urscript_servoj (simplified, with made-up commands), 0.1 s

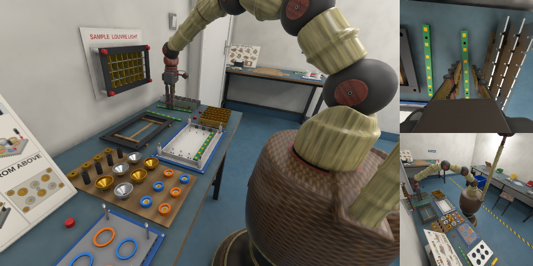R joints 18 47 21 56 0 55 -34, 752 -233 37, 0 0 -100, 27 -96 0, 26. Torso joints 140. Base. Camera 149 530 412, 41 -76 -50, -86 -50 7
servoj([0.3137, 0.8235, 0.3636, 0.9823, 0.0015, 0.9638, -0.5915])
rq_move(205)
set_torso([0.140])
set_base([0.000, 0.000, 0.0000])

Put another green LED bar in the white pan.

servoj([0.3127, 0.8384, 0.3701, 0.9784, 0.0012, 0.9456, -0.5907])
set_base([0.000, 0.000, 0.0001])
